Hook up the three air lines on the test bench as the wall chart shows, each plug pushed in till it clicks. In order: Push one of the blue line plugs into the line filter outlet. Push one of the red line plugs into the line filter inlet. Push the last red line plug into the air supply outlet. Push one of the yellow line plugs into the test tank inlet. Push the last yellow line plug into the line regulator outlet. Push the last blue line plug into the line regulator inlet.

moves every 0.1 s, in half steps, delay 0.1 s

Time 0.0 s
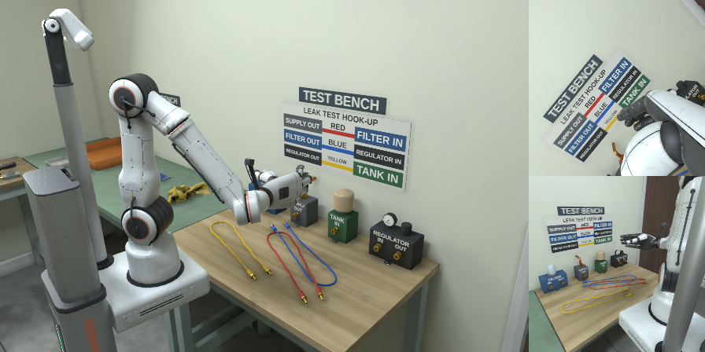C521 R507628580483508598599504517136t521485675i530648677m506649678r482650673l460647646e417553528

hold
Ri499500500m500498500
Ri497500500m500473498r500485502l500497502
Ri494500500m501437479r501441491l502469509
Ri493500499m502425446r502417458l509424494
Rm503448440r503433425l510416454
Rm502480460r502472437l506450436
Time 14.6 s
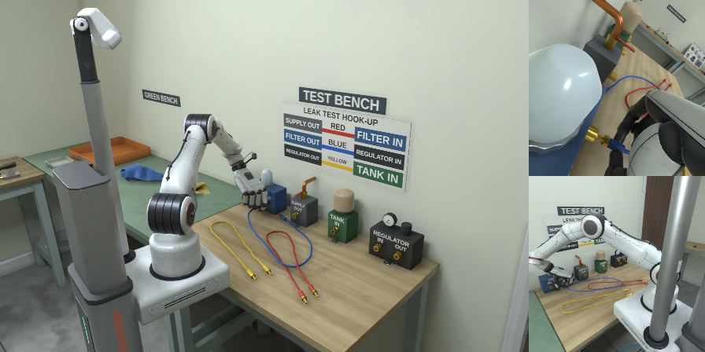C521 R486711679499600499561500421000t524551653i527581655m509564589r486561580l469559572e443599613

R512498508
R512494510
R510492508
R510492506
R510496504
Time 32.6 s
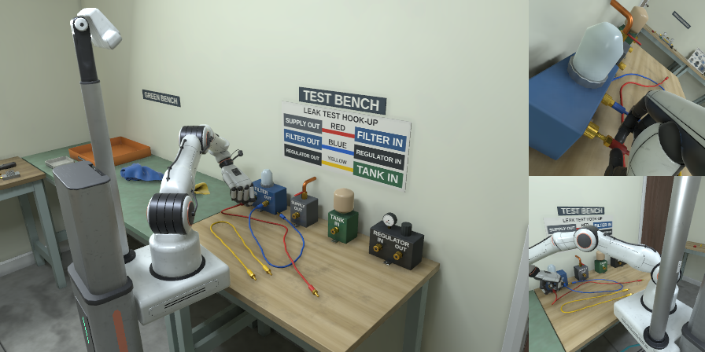C521 R472711693499600498566499425000t524552653i526582655m509564589r486560580l469559573e437612619

R504498500t502513494i503487493r499501499
hold
hold
hold
R500496498
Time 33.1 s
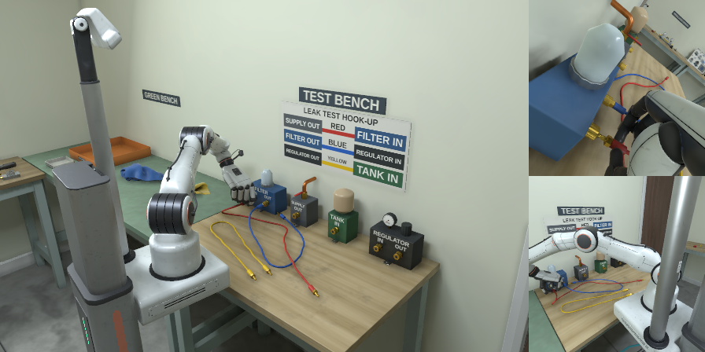C521 R472711693499600498566499425000t524552653i527582655m509564589r485561579l469559572e437612619

R496496494
R494498492
R492498490
R494496494
hold
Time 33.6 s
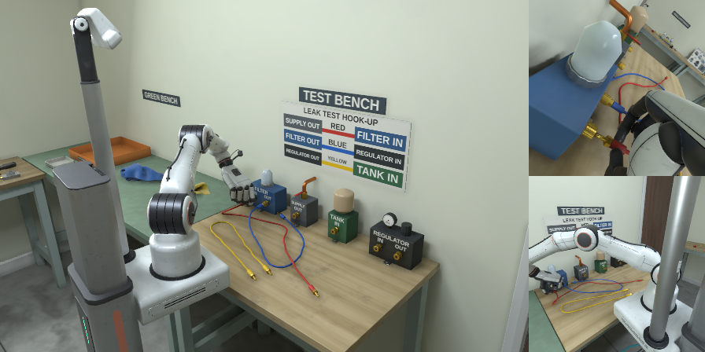C521 R471711692499600498566500425000t524552653i527582655m509564589r485561579l469559572e436610619

hold
hold
R500498496498506504500
R500500496494510506500
R502500498494510506500
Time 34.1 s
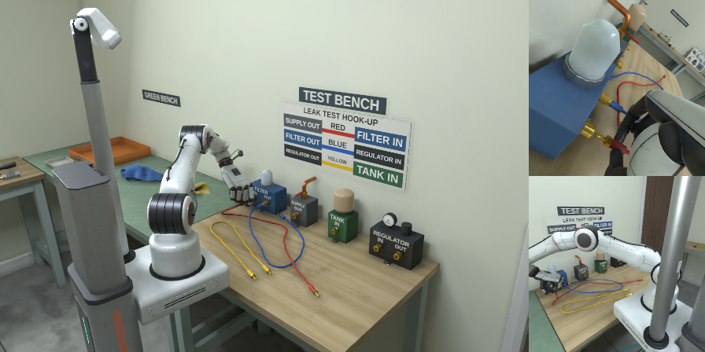C521 R471711692497600496563499422000t524552653i527582655m509564589r485561579l469559572e437613620

R502500498494508506500
hold
R500500500500502502500
R500498500
R504498500
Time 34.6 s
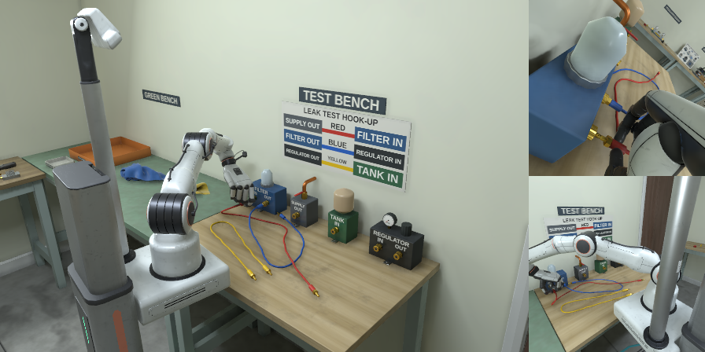C521 R471712692493600494560499420000t524552653i527582655m509564589r485561579l469559572e438618621

R504496502
R504498502
R504498502
R506498502
hold
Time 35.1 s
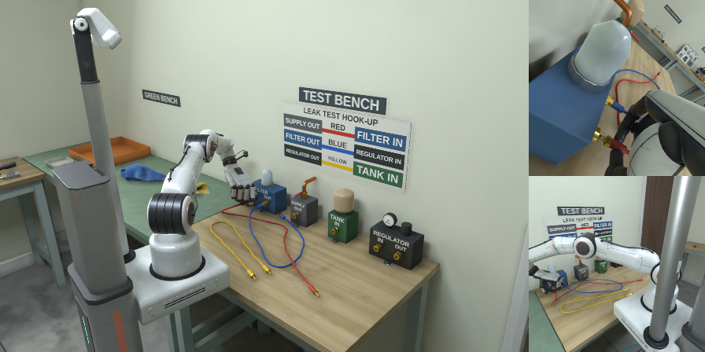C521 R472712693493600494560499420000t524552653i527582655m509564589r485561579l469559572e439620622

hold
hold
hold
R500496496
R496496492
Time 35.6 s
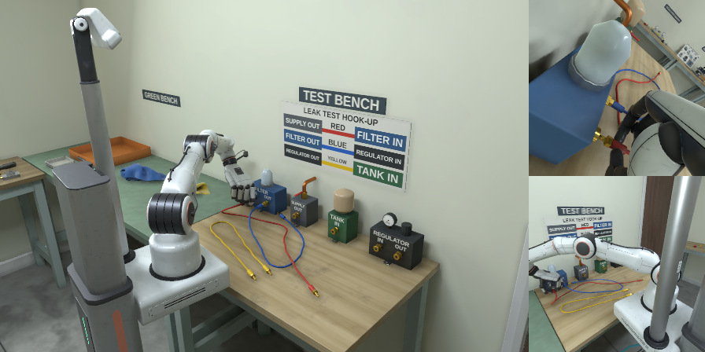C521 R472712693494600494560499420000t524552653i527582655m509564589r485561579l469559572e439620622

R492498490
R492498490
R494496492
hold
hold
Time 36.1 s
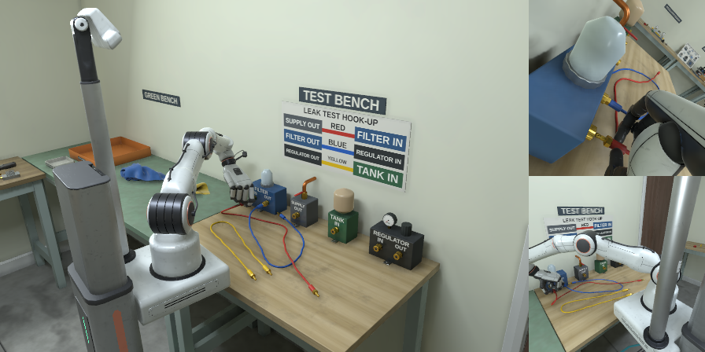C521 R470711691493600494560499420000t524552653i527582655m509564589r485561579l469559572e438617621

R500498498t503513494
hold
hold
hold
hold
R498496498504494494500
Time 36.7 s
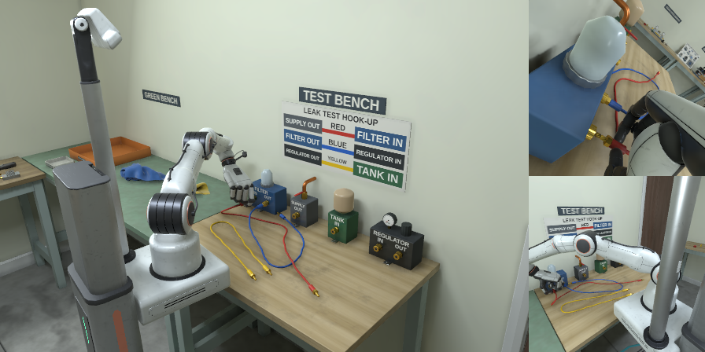C521 R470712692493600494560499420000t525552653i527582655m509564589r485561579l469559572e438617621

R498496500508488490500
R498494500
R502494500504498498500
hold
R502498500
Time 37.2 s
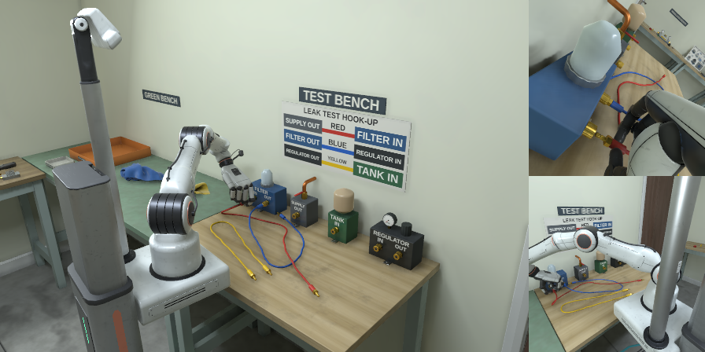C521 R471711692498600498564500423000t525552653i527582655m509564589r485561579l469559572e437612619

R504498500
R504498502
R504498502
R504498502
hold
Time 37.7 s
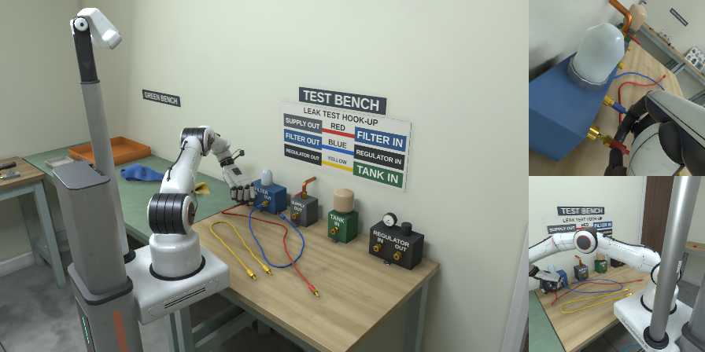C521 R472711693498600498564500423000t525552653i527582655m509564589r485561579l469559572e437613620

hold
hold
hold
R502498500
R504498504
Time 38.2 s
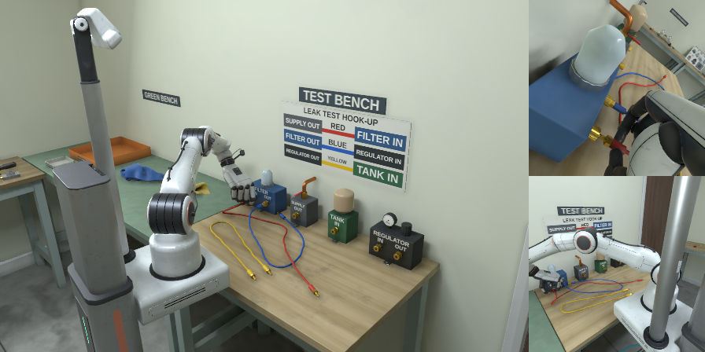C521 R472711694498600498564500423000t525552653i527582655m509564589r485561579l469559572e437614620

R506496502
R506496500
R508498502
R506500502t504513495
hold
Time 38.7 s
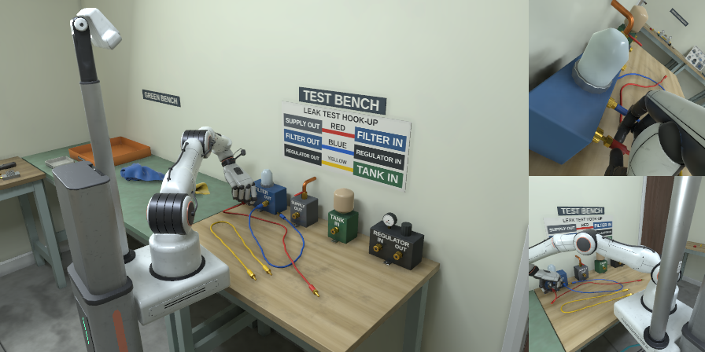C521 R473711695498600498564500423000t524552654i527582655m509564589r485561579l469559572e438616621

R502496500
hold
hold
hold
hold
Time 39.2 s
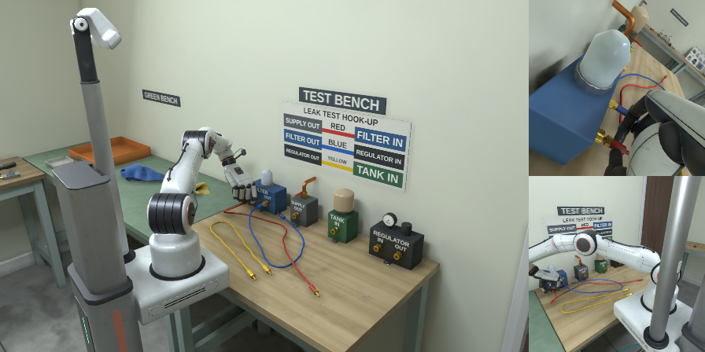C521 R474711695498600498564500423000t525552654i527582655m509564589r485561579l469559572e438616621

R504496502
R508496504
R508494504
R510494504
R512496504
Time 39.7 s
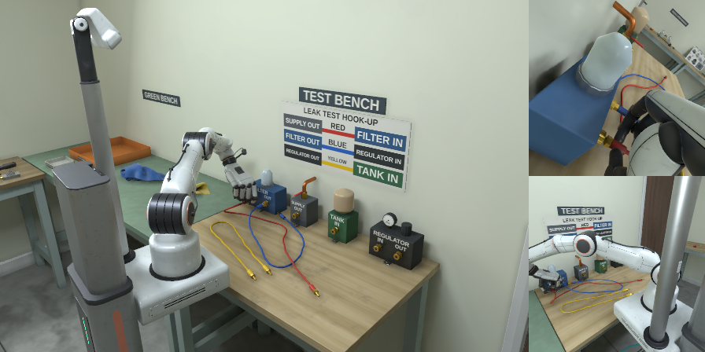C521 R474711696498600498564500423000t524552654i527582655m509564589r485561579l469559572e438618621

R512500504
R510500506
R508498508
R510494506
R510494504
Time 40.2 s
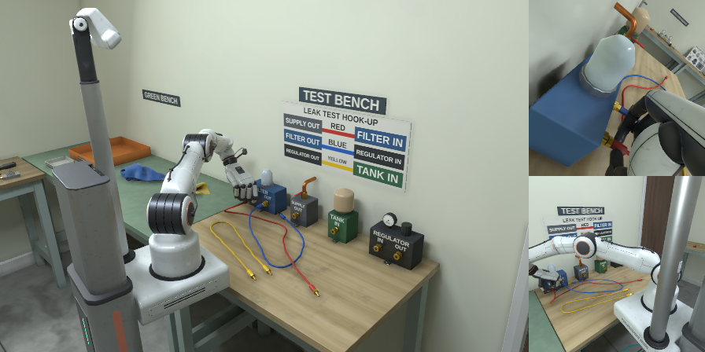C521 R475711697498600498564500423000t524552654i527582655m509564589r485561579l469559572e439620622

R510498500
R510500500t506513494i501487494
R510500504
R506500506
R504500500
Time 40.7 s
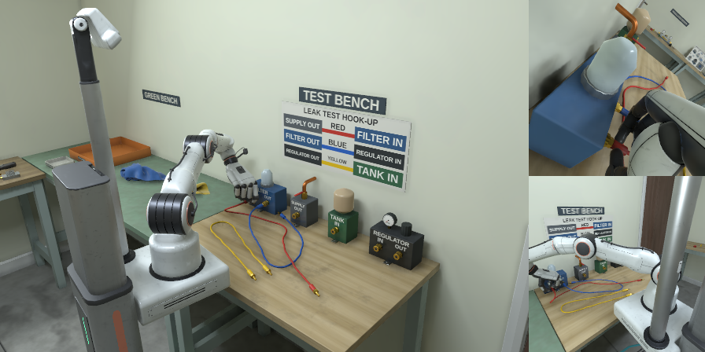C521 R476711697498600498564500423000t523552654i526582655m509564589r485561579l469559572e439620622

R502500494t503513493
R498500492
R496500492
R498500494
R502498498
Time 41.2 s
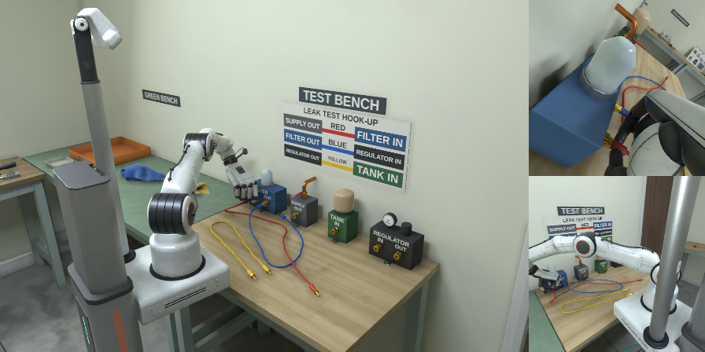C521 R475711697498600498564500423000t524552654i526581655m509564589r485561579l469559572e439619621

hold
hold
hold
Rt502510495i502491496
Rt501504499i501497499
